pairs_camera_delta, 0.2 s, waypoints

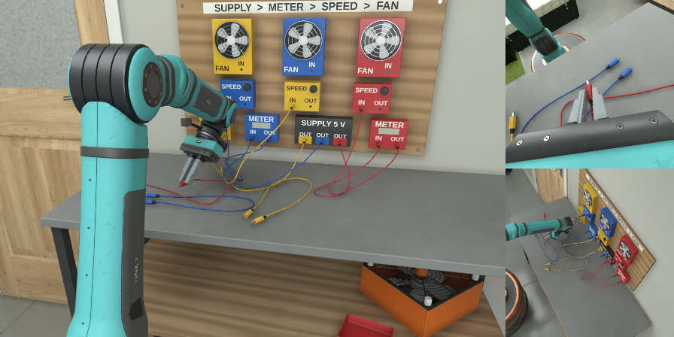R -182 30 1113, -40 88 -26, -82 -21 54, 11. Camera 499, -2 -93 -37

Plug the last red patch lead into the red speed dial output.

position x=+39 y=-30 z=-88 rotation rx=+1.3 ry=+19.0 rz=+6.9 grip=-11
